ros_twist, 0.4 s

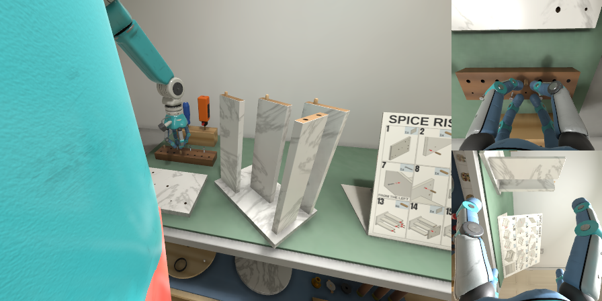R 351 -80 167, 59 81 -1, 57 -41 71, 126, tips 0 -86 115, 86 0 115, 0 86 115, -86 0 115. L 271 686 84, -1 1 -100, -100 -3 1, 19, tips 0 16 123, 17 0 123, 0 -16 123, -17 0 123. Base. Head 59 30. Camera 122 78 399, 45 74 -50, 86 -52 0

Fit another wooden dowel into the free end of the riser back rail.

right_twist: {linear: {x: 0.000, y: 0.000, z: 0.000}, angular: {x: 0.00, y: 0.00, z: 0.00}}
right_gripper: {position: 0.126}
right_thumb: {thumb_x: 0.000, thumb_y: 0.000, thumb_z: 0.000}
right_index: {index_x: 0.000, index_y: 0.000, index_z: 0.000}
right_middle: {middle_x: 0.000, middle_y: 0.000, middle_z: 0.000}
right_ring: {ring_x: 0.000, ring_y: 0.000, ring_z: 0.000}
left_twist: {linear: {x: 0.005, y: -0.002, z: -0.071}, angular: {x: 0.00, y: -0.03, z: 0.00}}
left_gripper: {position: 0.019}
left_thumb: {thumb_x: 0.000, thumb_y: 0.000, thumb_z: 0.000}
left_index: {index_x: 0.000, index_y: 0.000, index_z: 0.000}
left_middle: {middle_x: 0.000, middle_y: 0.000, middle_z: 0.000}
left_ring: {ring_x: 0.000, ring_y: 0.000, ring_z: 0.000}
cmd_vel: {linear: {x: 0.000, y: 0.000}, angular: {z: 0.000}}
head: {pan: 0.00, tilt: 0.00}
